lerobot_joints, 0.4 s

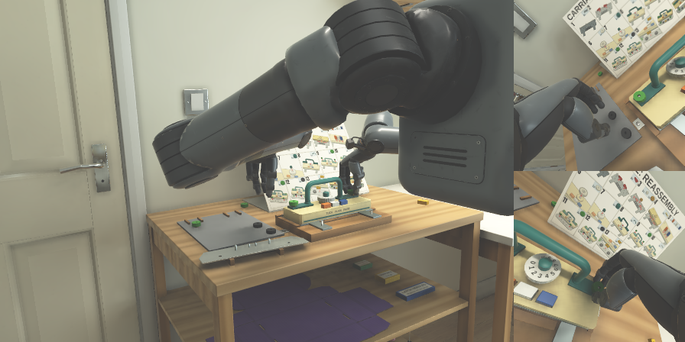R joints 30 49 -38 102 28 -72 54, 636 -240 76, -1 0 -100, 99 -14 -1, 17, tips 13 30 123, 25 62 124, 6 63 124, -14 42 57. L joints 54 42 -59 102 34 -73 61, 635 54 120, 1 0 -100, -99 14 -1, 31, tips 17 -23 123, 26 -71 125, 6 -71 125, -13 -40 66. Torso joints 678. Base. Camera -252 546 356, 87 -46 -18, -47 -88 -4
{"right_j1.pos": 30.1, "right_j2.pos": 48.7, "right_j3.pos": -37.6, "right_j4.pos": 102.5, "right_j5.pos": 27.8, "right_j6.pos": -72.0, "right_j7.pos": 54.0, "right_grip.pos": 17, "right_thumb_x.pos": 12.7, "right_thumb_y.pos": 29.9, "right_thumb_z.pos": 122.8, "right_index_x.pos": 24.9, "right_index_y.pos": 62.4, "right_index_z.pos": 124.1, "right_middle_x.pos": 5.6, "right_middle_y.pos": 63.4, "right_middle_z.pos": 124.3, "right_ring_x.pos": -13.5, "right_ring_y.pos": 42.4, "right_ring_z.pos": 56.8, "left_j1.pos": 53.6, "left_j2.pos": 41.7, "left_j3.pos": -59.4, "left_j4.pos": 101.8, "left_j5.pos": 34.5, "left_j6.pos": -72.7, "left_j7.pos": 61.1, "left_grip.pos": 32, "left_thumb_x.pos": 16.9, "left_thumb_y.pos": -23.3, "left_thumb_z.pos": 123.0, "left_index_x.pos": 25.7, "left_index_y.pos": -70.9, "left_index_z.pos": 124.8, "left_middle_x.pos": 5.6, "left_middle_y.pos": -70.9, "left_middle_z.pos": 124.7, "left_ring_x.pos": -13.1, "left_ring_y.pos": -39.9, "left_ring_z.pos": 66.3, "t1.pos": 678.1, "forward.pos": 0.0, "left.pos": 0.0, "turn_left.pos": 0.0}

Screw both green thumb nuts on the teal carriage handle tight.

{"right_j1.pos": 32.1, "right_j2.pos": 44.6, "right_j3.pos": -39.3, "right_j4.pos": 100.5, "right_j5.pos": 20.5, "right_j6.pos": -81.7, "right_j7.pos": 68.6, "right_grip.pos": 1, "right_thumb_x.pos": 22.8, "right_thumb_y.pos": 59.8, "right_thumb_z.pos": 110.9, "right_index_x.pos": 24.1, "right_index_y.pos": 49.0, "right_index_z.pos": 119.0, "right_middle_x.pos": 5.6, "right_middle_y.pos": 49.8, "right_middle_z.pos": 118.3, "right_ring_x.pos": -13.4, "right_ring_y.pos": 42.7, "right_ring_z.pos": 56.4, "left_j1.pos": 53.7, "left_j2.pos": 41.6, "left_j3.pos": -59.4, "left_j4.pos": 101.8, "left_j5.pos": 34.6, "left_j6.pos": -72.7, "left_j7.pos": 61.0, "left_grip.pos": 33, "left_thumb_x.pos": 16.8, "left_thumb_y.pos": -23.4, "left_thumb_z.pos": 123.0, "left_index_x.pos": 25.7, "left_index_y.pos": -70.8, "left_index_z.pos": 124.2, "left_middle_x.pos": 5.6, "left_middle_y.pos": -70.8, "left_middle_z.pos": 124.8, "left_ring_x.pos": -13.3, "left_ring_y.pos": -40.2, "left_ring_z.pos": 65.9, "t1.pos": 677.3, "forward.pos": 0.0, "left.pos": 0.0, "turn_left.pos": 0.0}
